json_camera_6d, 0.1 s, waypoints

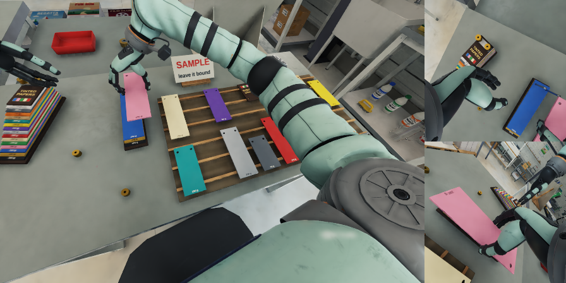R -224 -151 436, -8 53 84, -94 25 -25, 53, tips 14 5 104, 18 70 105, 4 71 106. L -391 -160 372, 64 26 72, 76 -30 -58, 30, tips 13 -18 104, 20 -60 106, 5 -61 105. Base. Head -26 49. Camera 425, 9 -50 -86
{"right": {"position": [-0.224, -0.151, 0.436], "rotation": [0.341, 0.811, -0.475, -0.936, 0.249, -0.247], "gripper": 0.053, "thumb": [0.014, 0.005, 0.104], "index": [0.018, 0.070, 0.105], "middle": [0.004, 0.071, 0.106]}, "left": {"position": [-0.391, -0.160, 0.372], "rotation": [-0.065, -0.920, 0.386, 0.763, -0.295, -0.576], "gripper": 0.030, "thumb": [0.013, -0.018, 0.104], "index": [0.020, -0.060, 0.106], "middle": [0.005, -0.061, 0.105]}, "base": [0.000, 0.000, 0.000], "head": [-0.449, 0.852]}

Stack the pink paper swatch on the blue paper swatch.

{"right": {"position": [-0.268, -0.154, 0.438], "rotation": [0.338, 0.819, -0.464, -0.937, 0.246, -0.249], "gripper": 0.040, "thumb": [0.015, 0.017, 0.104], "index": [0.018, 0.063, 0.105], "middle": [0.004, 0.066, 0.105]}, "left": {"position": [-0.391, -0.160, 0.372], "rotation": [-0.065, -0.920, 0.386, 0.763, -0.295, -0.575], "gripper": 0.031, "thumb": [0.013, -0.017, 0.105], "index": [0.020, -0.061, 0.106], "middle": [0.005, -0.061, 0.105]}, "base": [0.001, 0.000, 0.000], "head": [-0.449, 0.847]}
